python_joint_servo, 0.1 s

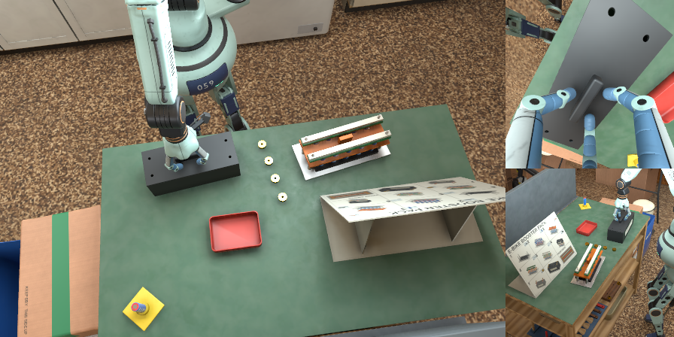R joints 28 24 124 5 30 -16, 351 -189 108, 0 2 -100, 96 -29 -1, 47, tips 0 -32 147, 27 16 147, -27 15 147. Torso joints 321. Base. Camera 850 -241 1097, -35 18 -92, 51 86 -3
arm.servo_j([0.497, 0.417, 2.157, 0.092, 0.518, -0.287])
arm.gripper.move(0.047)
arm.move_thumb(0.000, -0.032, 0.147)
arm.move_index(0.027, 0.016, 0.147)
arm.move_middle(-0.027, 0.015, 0.147)
torso.move(0.321)
base.move(0.000, 0.000, 0.000)

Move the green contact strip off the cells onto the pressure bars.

arm.servo_j([0.497, 0.413, 2.157, 0.092, 0.522, -0.286])
arm.move_thumb(0.000, -0.031, 0.147)
arm.move_index(0.027, 0.015, 0.147)
